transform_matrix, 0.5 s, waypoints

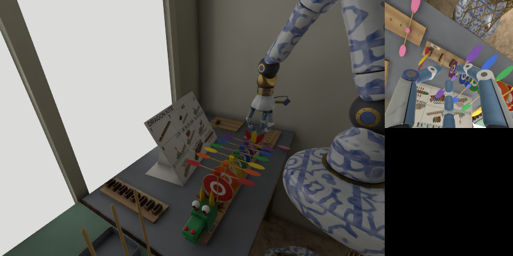R 370 -161 188, 1 0 -100, 1 100 0, 33, tips 0 -25 147, 21 12 147, -21 12 147. Base. Camera 186 618 592, 50 -73 -46, -84 -55 -4
matrix: -1.000 0.006 0.005 0.370 0.006 1.000 0.003 -0.161 -0.005 0.003 -1.000 0.188; gripper: 0.033; thumb: 0.000 -0.025 0.147; index: 0.021 0.012 0.147; middle: -0.021 0.012 0.147
base: 0.000 0.000 0.000

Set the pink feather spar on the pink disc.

matrix: -1.000 0.015 0.002 0.359 0.015 1.000 -0.008 -0.273 -0.002 -0.008 -1.000 0.154; thumb: 0.000 -0.024 0.147
